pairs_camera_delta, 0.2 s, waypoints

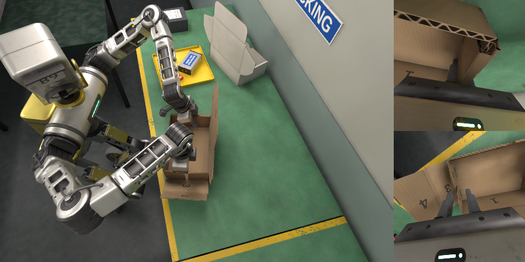R -47 118 815, 0 50 87, 5 -86 50, 30. L -7 -34 1010, 37 49 79, 5 -86 51, 9. Base. Camera 881, 1 -50 -86

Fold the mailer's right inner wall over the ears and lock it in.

R: position x=+2 y=+18 z=-32 rotation rx=+2.5 ry=+2.0 rz=-0.6 grip=-10 | L: position x=+0 y=+3 z=+6 rotation rx=+0.2 ry=+0.0 rz=+0.1 grip=-2
